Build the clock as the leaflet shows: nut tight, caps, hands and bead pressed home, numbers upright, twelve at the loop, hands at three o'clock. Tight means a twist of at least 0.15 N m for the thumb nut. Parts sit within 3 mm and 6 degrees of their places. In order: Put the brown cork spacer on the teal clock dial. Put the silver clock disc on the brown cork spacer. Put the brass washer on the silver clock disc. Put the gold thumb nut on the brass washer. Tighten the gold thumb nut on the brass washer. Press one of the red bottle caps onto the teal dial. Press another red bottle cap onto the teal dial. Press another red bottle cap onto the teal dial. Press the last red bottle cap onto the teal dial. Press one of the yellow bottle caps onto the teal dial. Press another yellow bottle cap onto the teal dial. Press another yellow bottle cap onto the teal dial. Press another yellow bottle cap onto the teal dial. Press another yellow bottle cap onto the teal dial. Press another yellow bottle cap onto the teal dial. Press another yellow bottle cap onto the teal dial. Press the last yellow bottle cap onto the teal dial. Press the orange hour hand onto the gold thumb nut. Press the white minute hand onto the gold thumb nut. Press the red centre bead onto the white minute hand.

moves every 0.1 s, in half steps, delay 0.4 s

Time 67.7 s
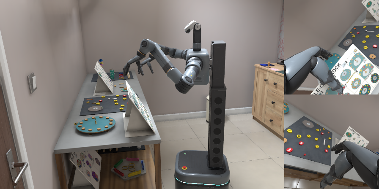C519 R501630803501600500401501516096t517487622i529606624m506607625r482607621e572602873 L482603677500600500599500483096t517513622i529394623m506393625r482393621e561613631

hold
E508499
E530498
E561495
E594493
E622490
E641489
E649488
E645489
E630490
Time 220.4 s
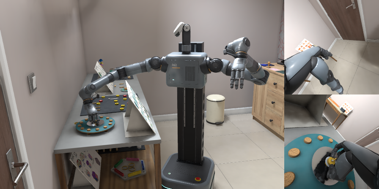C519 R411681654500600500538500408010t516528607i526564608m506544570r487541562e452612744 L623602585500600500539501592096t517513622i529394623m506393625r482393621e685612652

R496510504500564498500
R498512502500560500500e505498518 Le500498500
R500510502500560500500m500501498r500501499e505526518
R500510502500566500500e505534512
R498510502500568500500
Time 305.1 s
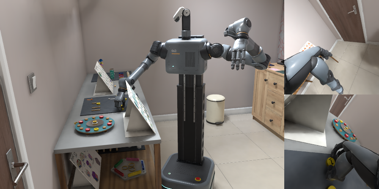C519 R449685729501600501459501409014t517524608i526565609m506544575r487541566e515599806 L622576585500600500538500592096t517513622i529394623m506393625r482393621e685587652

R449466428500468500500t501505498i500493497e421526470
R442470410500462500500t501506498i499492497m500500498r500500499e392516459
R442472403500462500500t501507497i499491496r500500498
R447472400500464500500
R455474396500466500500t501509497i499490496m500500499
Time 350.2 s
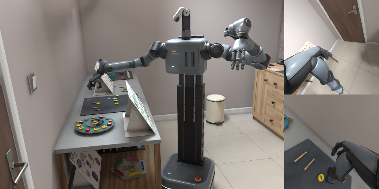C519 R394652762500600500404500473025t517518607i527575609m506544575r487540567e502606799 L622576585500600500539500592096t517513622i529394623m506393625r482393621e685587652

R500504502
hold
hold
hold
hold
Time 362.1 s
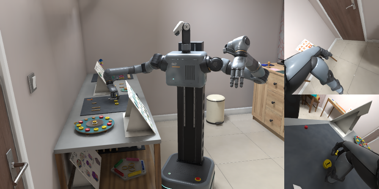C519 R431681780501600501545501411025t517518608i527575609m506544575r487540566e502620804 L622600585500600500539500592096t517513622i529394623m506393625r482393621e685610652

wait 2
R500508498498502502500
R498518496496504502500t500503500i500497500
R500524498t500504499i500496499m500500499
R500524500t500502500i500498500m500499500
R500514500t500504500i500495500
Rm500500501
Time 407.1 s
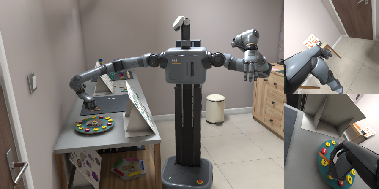C519 R399667680500600500586500450002t517533608i525556610m506545564r486543556e448595731 L636591581500600500527500596096t517513622i529394623m506393625r482393621e690602656

Re497476484 Le500502500
Re497480484
R498498502
hold
hold
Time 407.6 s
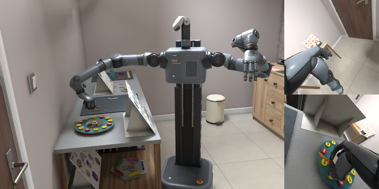C519 R399667680500600500586500450001t517533608i525556610m506545564r486543556e447587727 L636591581500600500527500596096t517513622i529394623m506393625r482393621e690602656

hold
R505500490500494500500
R510500477500486500500
R520502453500476500500
R527502436500470500500
R532502420500468500500
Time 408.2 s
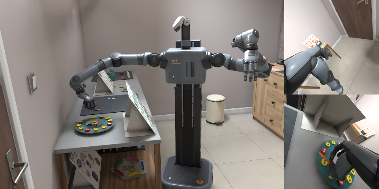C519 R399667681500600500587500450001t517533608i525556610m506545564r486543556e447586726 L636591582500600500527500596096t517513622i529394623m506393625r482393621e690602655

R533504412500470500500e500528444
R530506422500476500500e504520448
R525508440500484502500
R517510461
R510508479498498500500t504520489i498481485
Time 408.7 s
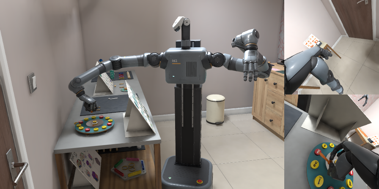C519 R406667665500600500596500472001t517533608i525556610m506545564r486543556e447593716 L636591581500600500527500596096t517513622i529394623m506393625r482393621e690602655

R505504492
hold
R500500500500500500500
hold
hold
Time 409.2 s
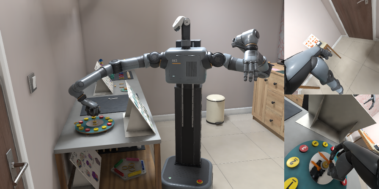C519 R411669653500600500598500482001t517533608i525556610m506545564r486543556e447596709 L636591581500600500527500596096t517513622i529394623m506393625r482393621e690602655

hold
hold
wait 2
R500500502
hold
hold
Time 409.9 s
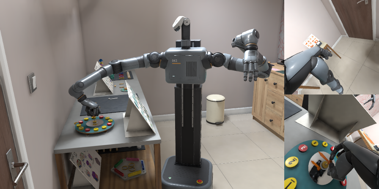C519 R411669653500600499598500482002t517533608i525556610m506545564r486543556e447596709 L636591581500600500527500596096t517513622i529394623m506393625r482393621e690602655

hold
R502500500500494500500
R504502498502482500500
R504506498502480500500
R504508498
R502510500
R500510502
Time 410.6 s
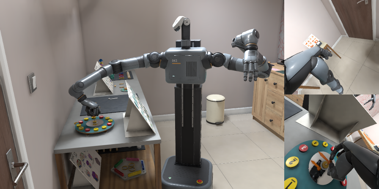C519 R411669653500600500599500486002t517533608i525556610m506545564r486543556e448596708 L636591581500600500527500596096t517513622i529394623m506393625r482393621e690602655

R500510502
R500510500
R500512500
R500512500
R500510500
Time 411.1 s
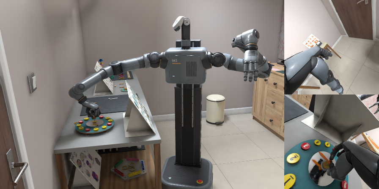C519 R411672653500600500600500493002t517533608i525556610m506545564r486543556e448598706 L636591582500600500527500596096t517513622i529394623m506393625r482393621e690602655

R500510500
R500510500
R500510500
R500512502
R500496502
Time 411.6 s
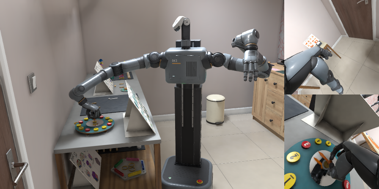C519 R411674653500600500600500493002t517533608i525556610m506545564r486543556e448599705 L636591581500600500527500596096t517513622i529394623m506393625r482393621e690602655

hold
hold
hold
hold
hold
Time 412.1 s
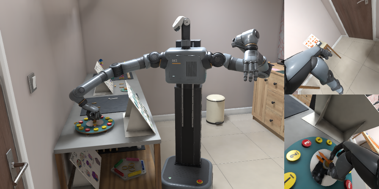C519 R411675653500600500600500493001t517533608i525556610m506545564r486543556e448600705 L636591581500600500527500596096t517513622i529394623m506393625r482393621e690602655

R498500502
R496500502
R496500500
R498500498
R502502498
R506502498
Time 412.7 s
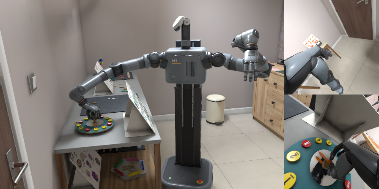C519 R411675653500600500600500493001t517533608i525556610m506545564r486543556e448600705 L636591581500600500527500596096t517513622i529394623m506393625r482393621e690602655

R504502502
R502500504
R498500504
R496500502
R496500500
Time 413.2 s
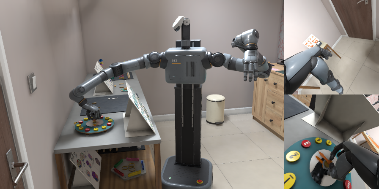C519 R411676653500600500600500493001t517533608i525556610m506545564r486543556e448600705 L636591581500600500527500596096t517513622i529394623m506393625r482393621e690602655

R498502500
R500502500
hold
hold
hold
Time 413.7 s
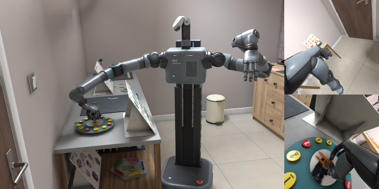C519 R411676653500600500600500493001t516533608i525556610m506545564r486543556e449600705 L636591581500600500527500596096t517513622i529394623m506393625r482393621e690602655

R502500500
R502504500
R500506500t506520489
R500506500
R500500500
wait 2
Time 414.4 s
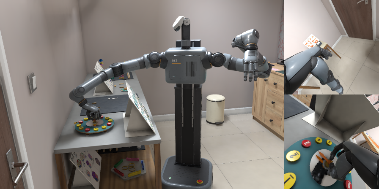C519 R411677653500600500600500493001t516533608i525556610m506545564r486543556e449601705 L636591581500600500527500596096t517513622i529394623m506393625r482393621e690602655

hold
hold
hold
R500500500500492500500t506523486i499479483r500500501
R502500500500486500500t506527483i498476479
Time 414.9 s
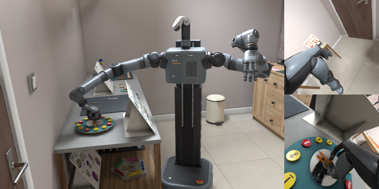C519 R411677653500600500600500493001t517533608i525556610m506545564r486543556e449601705 L636591581500600500527500596096t517513622i529394623m506393625r482393621e690602655

R500506500t506528482i498475478
R500514500
R500520500
R498526500
R498532500t505527482i498475479
R498536500
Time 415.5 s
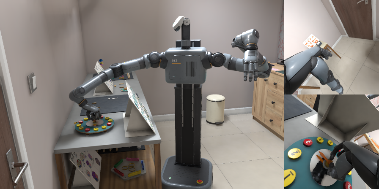C519 R411677653500600500600500499001t517533608i525556610m506545564r486543557e449601703 L636591581500600500527500596096t517513622i529394623m506393625r482393621e690602655

R498536500
hold
Rt505528484i498476481
hold
hold
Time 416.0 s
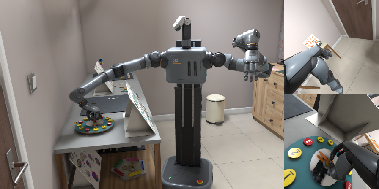C519 R411677653499600500600501499002t517532607i525556609m506545564r486543557e450603701 L637591582499600499527501596096t517513622i529394623m506393625r482393621e690602655

R498526500t504522489i499481487
R498518500t501508497i499493496
R498510500t500499500i500501500
R498502500i500500501
Rt500498500i500501500
R498500500t500497500i500502500
Rt500495500i501506500
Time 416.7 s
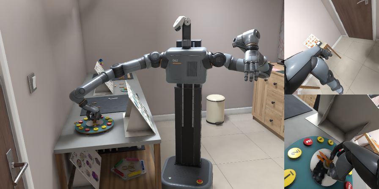C519 R411677653499600500600501499002t517532607i525556608m506545564r486543557e449602702 L637592582499600500527501596096t517513622i529394623m506393625r482393621e690602655

Rt500495501i501510501m500499505r500498504
Rt501498501i501507501m500500506r500497506
R500498500m500500506r500498507
R500486500m500500506r500499506
R500476500m500499505
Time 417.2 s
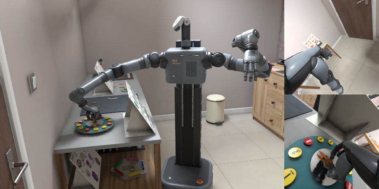C519 R411677653500600500600500499008t517528606i525560608m506545564r486543557e449602702 L636591581500600500527500596096t517513622i529394623m506393625r482393621e690602655

R502482500m500499504
R502494500r500500501e502516506
Rm500500501e506530506
Re506534502
Re506530500
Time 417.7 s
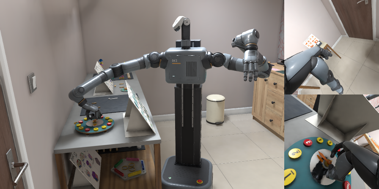C519 R411675653500600500600500499011t518527607i526566609m506544573r487540565e449601704 L636591581500600500527500596096t517513622i529394623m506393625r482393621e690602655

Re506528498
Re510532499
R503494510500506500500t500498500i500502500e507530519
R501474538500522500500e497512568
R499462566500538500500
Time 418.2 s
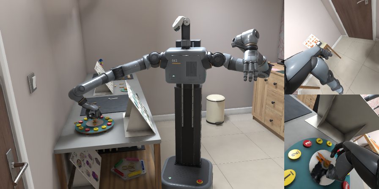C519 R411674653500600500600500499011t518527607i526566609m506544575r487540566e450607705 L636591581500600500527500596096t517513622i529394623m506393625r482393621e690602655

R501472588498550500500
R504488601498558498500e515486644
R506498603498558498500e532500635
R504502599500554498500e541508618
R502502574500540498500e536504583
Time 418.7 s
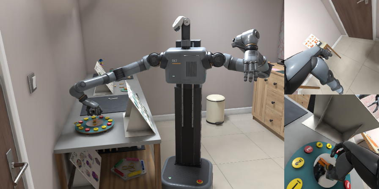C519 R411669662499600500598501479014t517525607i526568609m506544575r487540566e451610726 L636591581500600500527500596096t517513622i529394623m506393625r482393621e690602655

R500502546500524500500
R500502528500514500500
R500504528500514498500
R500504546500522498500
R503506570500532500500
